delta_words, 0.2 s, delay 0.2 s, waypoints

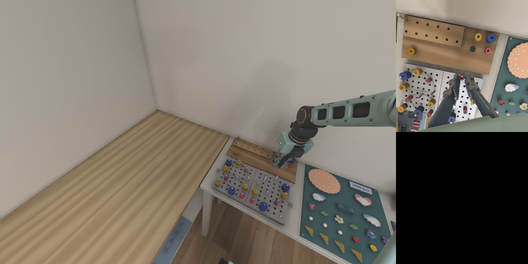R 355 557 415, 1 99 11, 100 0 -7, 15. Base. Camera 646, 0 66 75, 100 0 0

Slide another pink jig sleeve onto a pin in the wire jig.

R left 35 near 20 cw 17 close 5 B500500500
